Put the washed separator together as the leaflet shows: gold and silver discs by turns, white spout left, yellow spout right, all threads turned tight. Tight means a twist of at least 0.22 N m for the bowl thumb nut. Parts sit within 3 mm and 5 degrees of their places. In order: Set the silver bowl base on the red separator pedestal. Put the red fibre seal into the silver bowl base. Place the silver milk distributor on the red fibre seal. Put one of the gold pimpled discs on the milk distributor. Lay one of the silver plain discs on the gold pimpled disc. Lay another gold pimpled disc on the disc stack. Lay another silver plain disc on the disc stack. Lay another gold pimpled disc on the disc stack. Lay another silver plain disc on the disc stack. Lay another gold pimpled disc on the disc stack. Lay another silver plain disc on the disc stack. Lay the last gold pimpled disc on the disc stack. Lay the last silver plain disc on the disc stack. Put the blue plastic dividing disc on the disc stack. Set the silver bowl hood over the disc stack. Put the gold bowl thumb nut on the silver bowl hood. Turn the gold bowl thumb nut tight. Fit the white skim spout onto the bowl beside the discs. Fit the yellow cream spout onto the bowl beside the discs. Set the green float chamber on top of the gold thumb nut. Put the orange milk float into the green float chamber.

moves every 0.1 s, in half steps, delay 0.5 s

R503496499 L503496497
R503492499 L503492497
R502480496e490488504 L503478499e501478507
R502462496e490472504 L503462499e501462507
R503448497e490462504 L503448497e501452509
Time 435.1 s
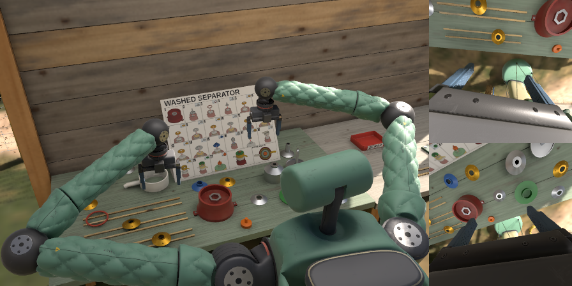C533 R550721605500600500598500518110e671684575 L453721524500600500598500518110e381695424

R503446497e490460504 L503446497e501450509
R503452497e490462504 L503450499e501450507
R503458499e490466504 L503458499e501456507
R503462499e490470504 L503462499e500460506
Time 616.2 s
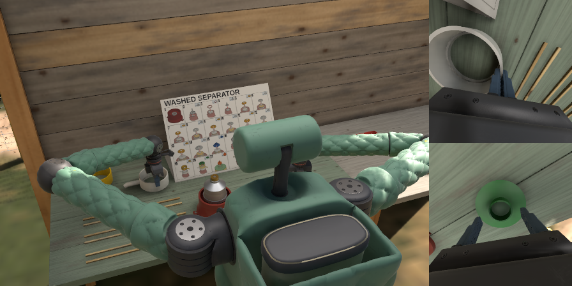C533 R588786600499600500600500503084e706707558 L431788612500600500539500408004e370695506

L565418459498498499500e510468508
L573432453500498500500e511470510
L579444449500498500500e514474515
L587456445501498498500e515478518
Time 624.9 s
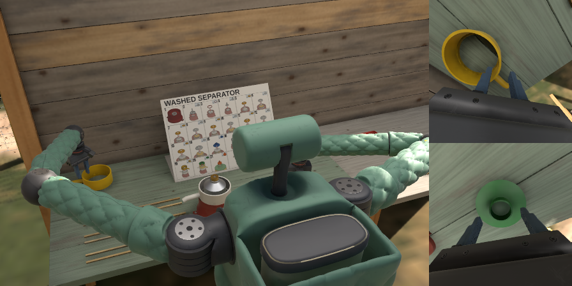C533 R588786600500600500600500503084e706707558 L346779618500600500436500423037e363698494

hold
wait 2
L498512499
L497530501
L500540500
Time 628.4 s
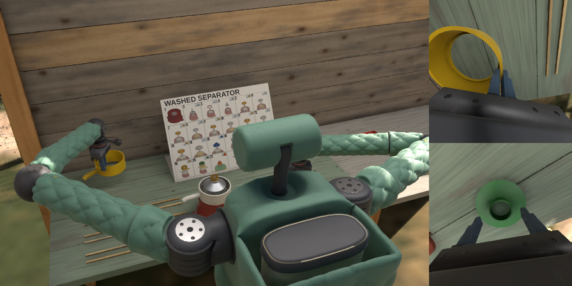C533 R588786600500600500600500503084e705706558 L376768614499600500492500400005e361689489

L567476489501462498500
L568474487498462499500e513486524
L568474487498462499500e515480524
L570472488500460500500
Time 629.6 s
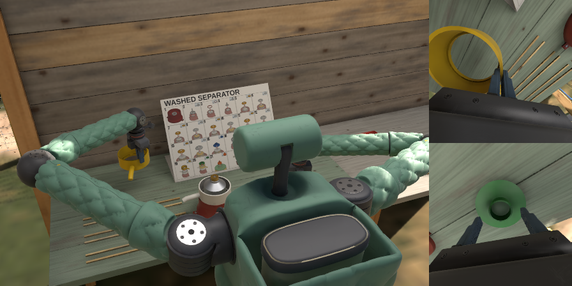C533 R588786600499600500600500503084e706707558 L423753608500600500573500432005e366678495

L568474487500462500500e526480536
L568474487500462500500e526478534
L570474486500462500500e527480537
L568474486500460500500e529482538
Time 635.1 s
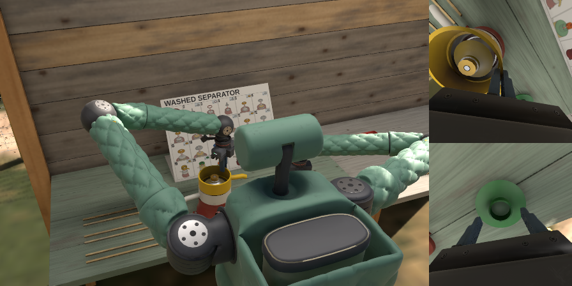C533 R588786600499600500600501503084e705706559 L507758595500600500555500583005e404659535

R499520497
hold
R499500497
R499496497500500500463
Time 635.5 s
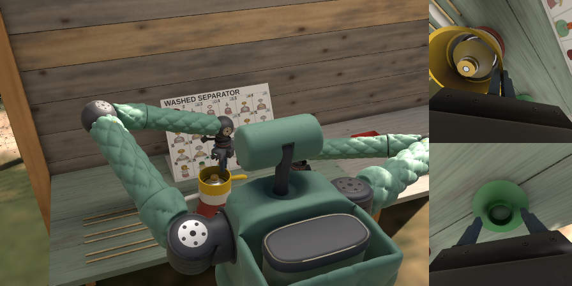C533 R588793600499600500600501503084e704709560 L507758595500600500555500583005e404659535

hold
hold
hold
hold
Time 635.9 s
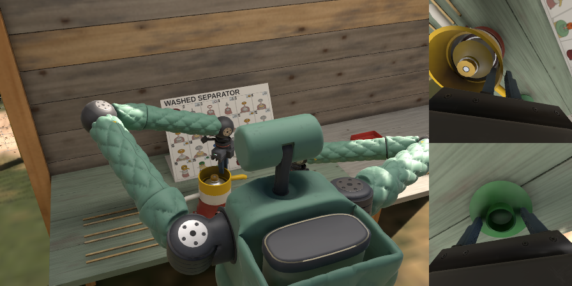C533 R588796600499600500600501503084e704710560 L507759595500600500555500583020e405659535

hold
hold
hold
hold
hold
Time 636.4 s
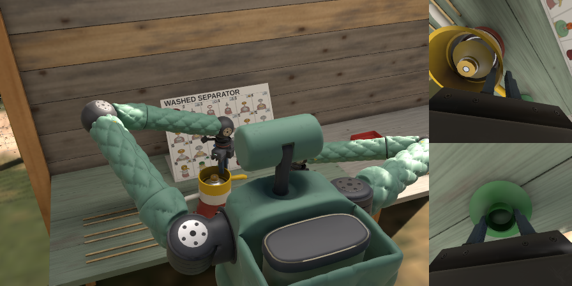C533 R588796600499600500600501503056e704710560 L507759595500600500555500583020e405659535

L499492497
L499470497e506490500
R499494497 L496446494e499476489
R497474497 L473434474e477474469
R491448495 L447442452e452480449
R473422493 L427458437e436490435
R453410488 L419480429498500499540e432502432
R439410485 L415492428498500499540e432508428
R433414485 L419496429500500500540e435512425
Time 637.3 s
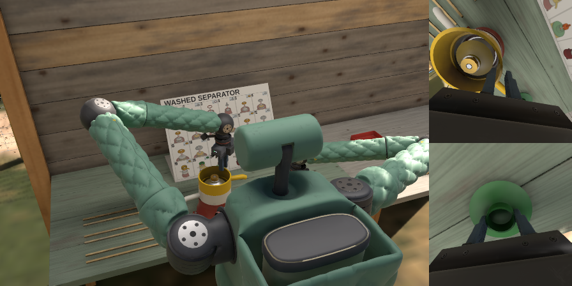C533 R588795600499600500600501503056e704709560 L505750594500600500555500583020e402654531

R429418484 L419498428500500500540e435514418
R424416482 L417500427500500500520e435516412
R420422481 L417500427
R416424479e423468564 L415500426
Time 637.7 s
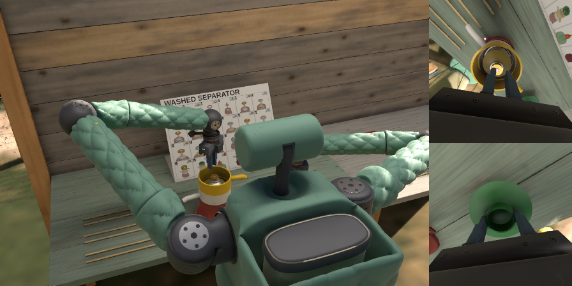C533 R579777598499600501600501503056e700705565 L489745579500600500555500583039e387652514

R414430479 L415500426
R410434479 L414500426e449532396
R406444478 L417500429
R403452479 L419500430
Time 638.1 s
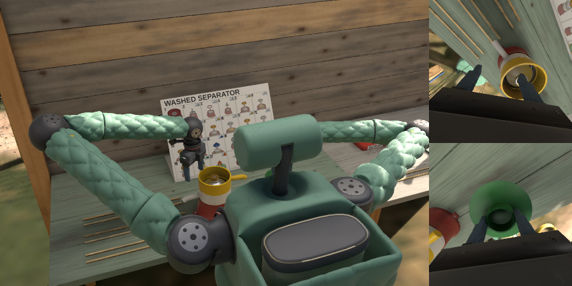C533 R564761595500600500600500503056e688700577 L471745565500600501555499583080e372655494

R400464476 L419502430
R398474477e389482551 L422500431e473546389
R394486476e382482548 L429500437
R396494477 L441500446
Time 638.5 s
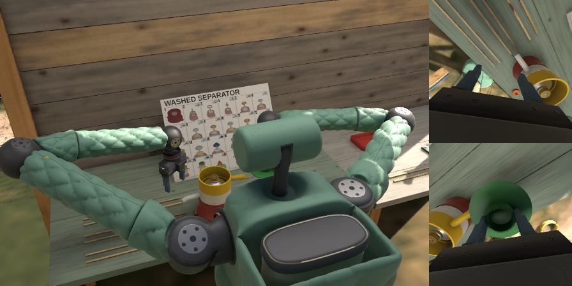C533 R547749591500600500600500503056e670693589 L455745551501600501555499583080e360661469

R406502478 L455500459
R421506483 L471498473
R435510486 L488496485
R449510489
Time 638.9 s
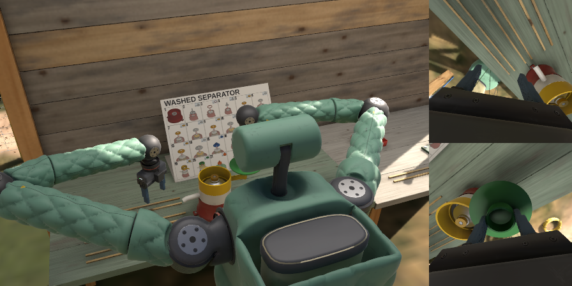C533 R525742587500600500600500503056e647688600 L438746537501600501555499583080e353672442

R465512490
R479512493e468506506
R491508495
hold
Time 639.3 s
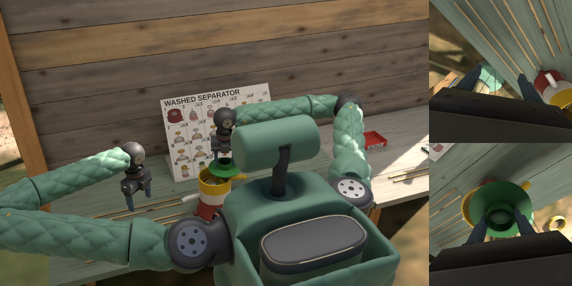C533 R505743583500600500600500503056e628689606 L429747529501600501555499583080e351679430

hold
hold
hold
hold
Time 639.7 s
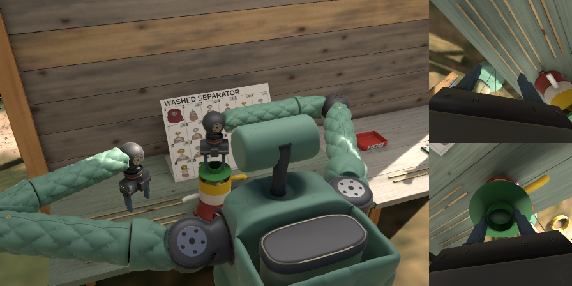C533 R498746581500600500600500503056e621689607 L429746529500600501555499583080e351679430

hold
R504498499 L506496500
R506498500
hold
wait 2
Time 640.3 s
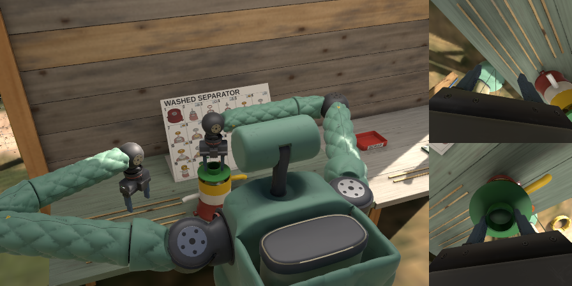C533 R498746581500600500600500503056e621689607 L429746529500600501555499583080e351679430

R503500497
R503504497
R503510499
R503512499
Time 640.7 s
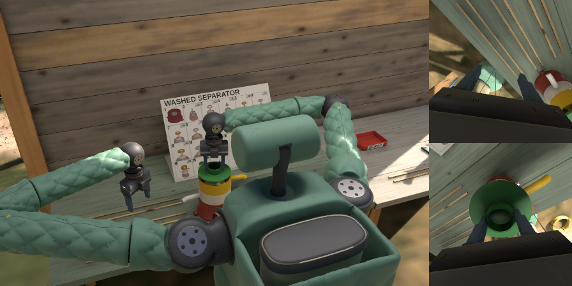C533 R498747581500600500600500503056e622689607 L429746529500600501555499583080e351679431

R503512499
R503508499
R503504499 L503498499
hold
hold
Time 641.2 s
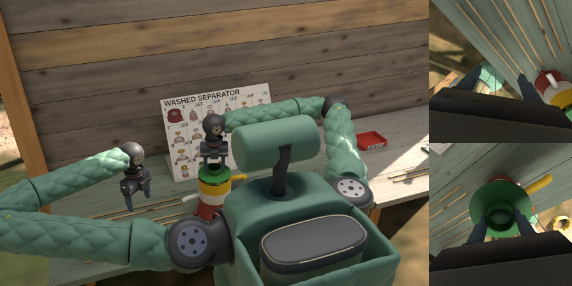C533 R498749581500600500600500503056e622691607 L429746529500600501555499583080e351679431

hold
hold
R503502499
R503506499
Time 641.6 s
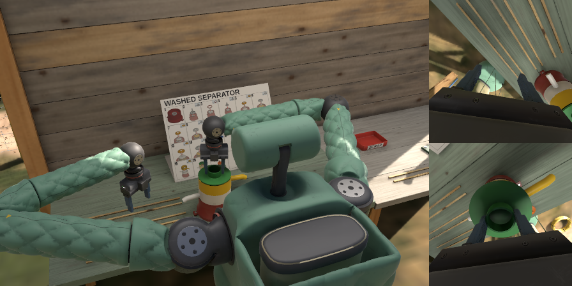C533 R498751581500600500600500503056e622692607 L429746529500600501555499583080e351679431

hold
R503500499500500500519
hold
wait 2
R503492499
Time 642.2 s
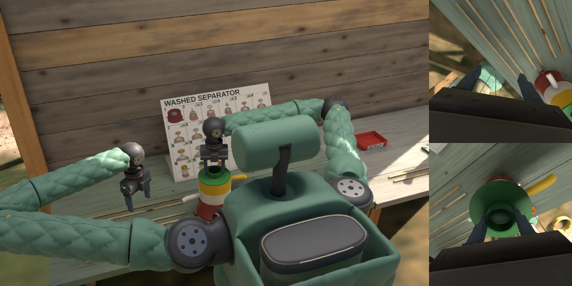C533 R498751581500600500600500503056e622692608 L429746529500600501555499583080e351679431

R503470497
R506446494
R526432479
R549436462500498500500e535470491
R571458446500496500500e555478487
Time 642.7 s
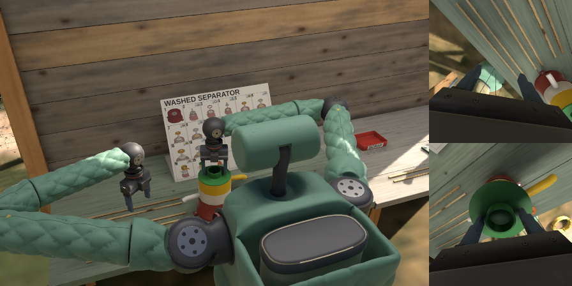C533 R498752581500600500600500503075e622692608 L429747529500600501555499583080e351679431

R583482438500494500464e562494485
R585508436500494500500e567508485
R580528439500494500500
R566556449498494499500
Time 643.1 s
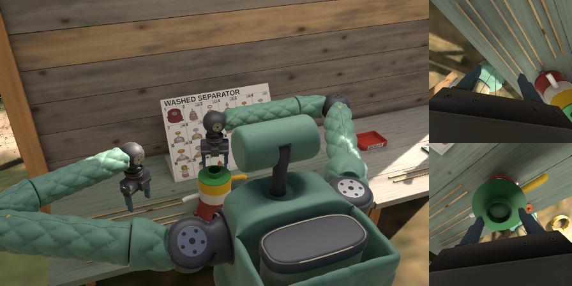C533 R503740577500600501600500504075e626686606 L429747529501600501555499583080e351679431

R552578459498494499500
R538592471
R529598478500496500500e516558497
R520602484500494500500e506558500
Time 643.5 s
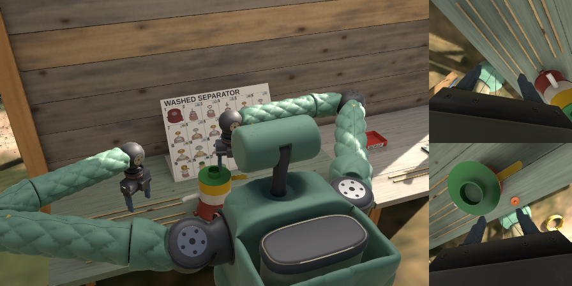C533 R518739566499600501600501507044e640686602 L429746529500600501555499583080e351679431

R514600490500494500500
R510586495500494500500
R506572496
R503556497
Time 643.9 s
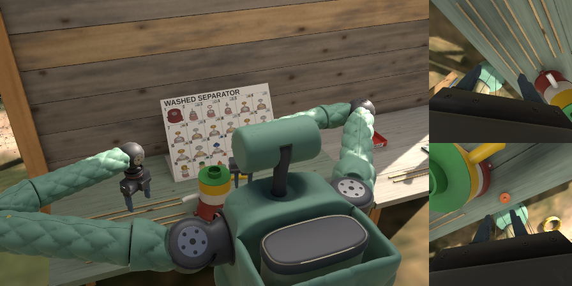C533 R528757558499600500599501511039e646697601 L429746529501600501555499583080e351679431

R503540499
R503518499500498500500
R503504499
hold
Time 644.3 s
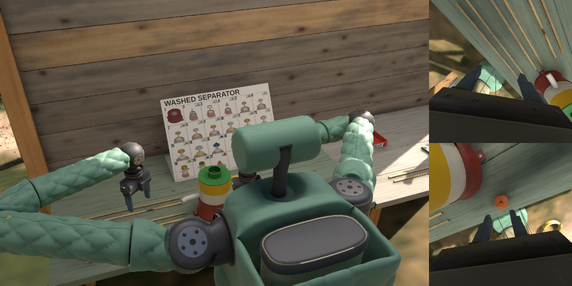C533 R530779556499600500599500515039e647709601 L429746529500600501555499583080e351680430

hold
R503516499e494504500
R503534499
R503544499
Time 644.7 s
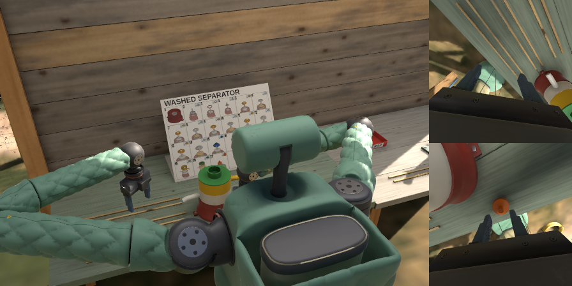C533 R531785556500600500599500516039e647713601 L429746529500600501555499583080e351680430

R502544501
R502534501
R503522499
R503510499
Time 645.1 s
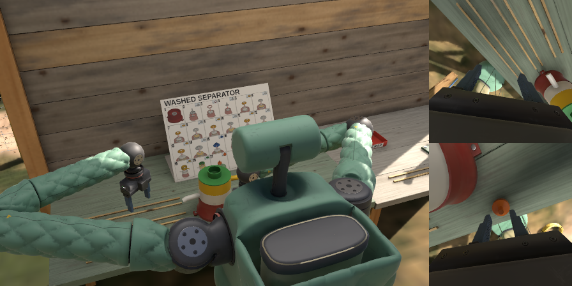C533 R531788556500600500599500516039e647714600 L429746529500600501555499583080e351679431

hold
hold
R503498499502500501460
hold
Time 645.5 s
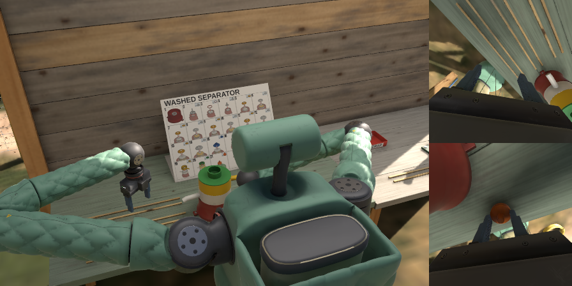C533 R531796557500600500599500516039e647719600 L429746529500600501555499583080e351679431

R501498498500500500500
hold
hold
R503502499
R503498499
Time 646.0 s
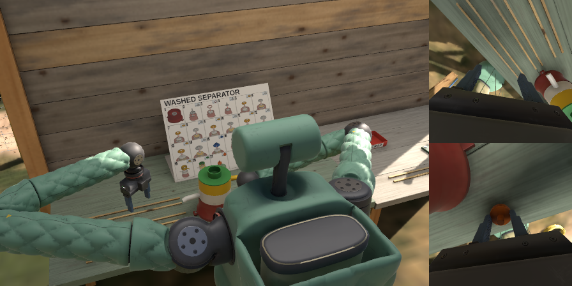C533 R531797557500600501599500516035e647719600 L429746529500600501555499583080e351679431

R503480499
R503454499
R500424500
R497406501e495444507
R495396502e495436507
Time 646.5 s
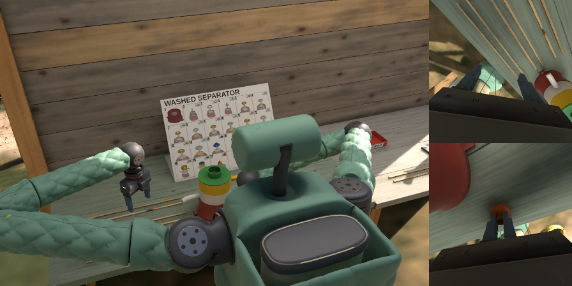C533 R531796557500600501599500516013e646719600 L429747529500600501555499583080e351679431

R492392506e496440505
R488396511e492444506
R482400515e485444506
R474402521e477448507
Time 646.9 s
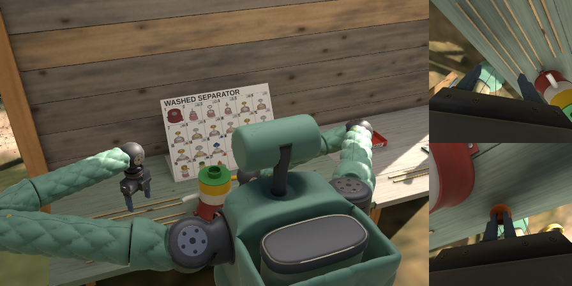C533 R530785557500600501599500516013e647711601 L429746529500600501555499583080e351679430

R466402526e472446507
R455412533
R446424541
R437436548
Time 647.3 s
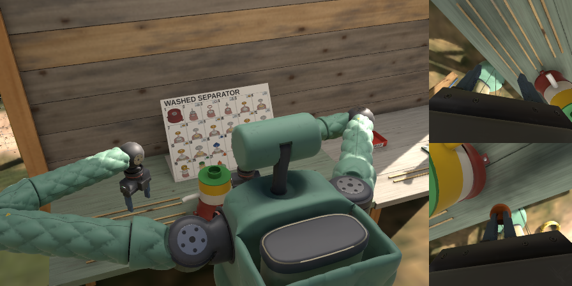C533 R527761559500600501599500516013e645698602 L429747529500600500555499583080e351679431

R436452552
R438466551
R444480544e450490510
R454496535
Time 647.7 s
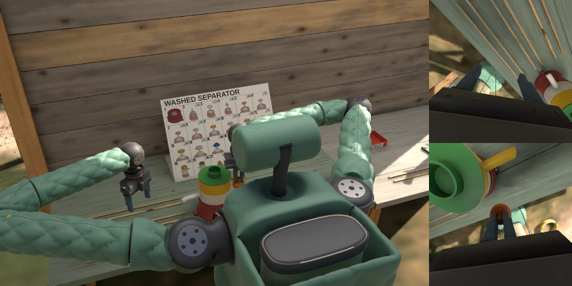C533 R519744565500600500599500516013e637687603 L429746529500600501555499583080e351679431

R466510526
R482522515
R494522506
R500512500
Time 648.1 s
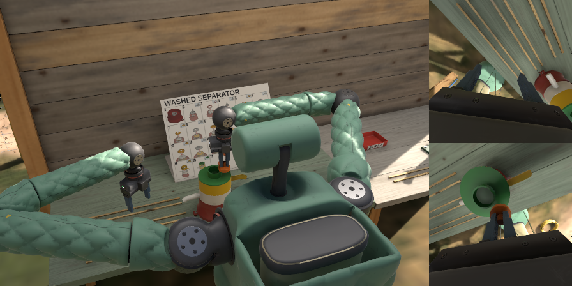C533 R504735577500600500599500516013e626683606 L429747529500600500555499583080e351679431

hold
hold
hold
hold
